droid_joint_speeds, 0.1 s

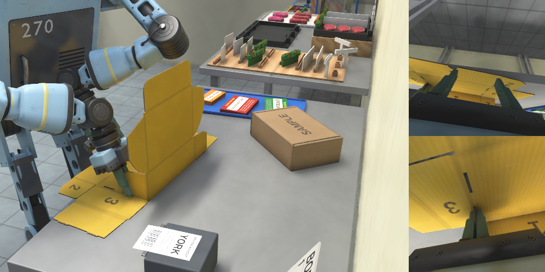R joints 81 26 -103 96 -141 61 -108, 487 -74 18, 42 11 -90, -27 96 0, 2. L joints 85 -3 -131 122 -145 103 -25, 254 45 32, 57 16 -81, -26 97 1, 80. Torso joints 489. Base. Camera 1294 -691 659, -60 67 -44, 73 68 2

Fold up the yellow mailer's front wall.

[0.03, 0.00, 0.01, 0.02, 0.01, 0.03, 0.00, 0.97, -0.13, -0.10, -0.29, -0.32, -0.16, -0.22, 0.10, 0.30, -0.008, 0.000, 0.000, 0.00]
